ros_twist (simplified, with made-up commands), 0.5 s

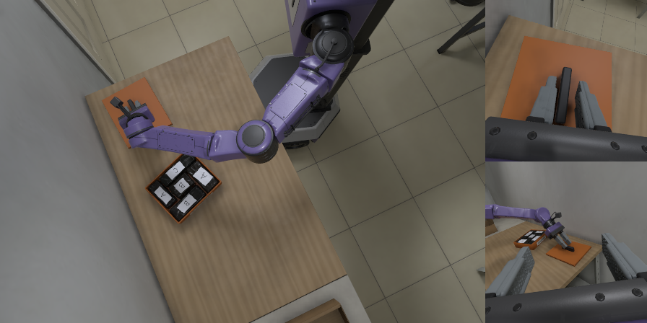R 498 -144 292, 45 89 -9, 89 -45 2, 94. L 650 227 50, 29 -65 -71, -91 -41 0, 28. Base. Camera 345 643 1118, -3 -18 -98, -99 12 0

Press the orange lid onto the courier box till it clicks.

right_twist: {linear: {x: 0.000, y: 0.000, z: 0.000}, angular: {x: 0.00, y: 0.00, z: 0.00}}
right_gripper: {position: 0.094}
left_twist: {linear: {x: 0.000, y: -0.003, z: -0.012}, angular: {x: 0.00, y: 0.00, z: 0.00}}
left_gripper: {position: 0.028}
cmd_vel: {linear: {x: 0.000, y: 0.000}, angular: {z: 0.000}}
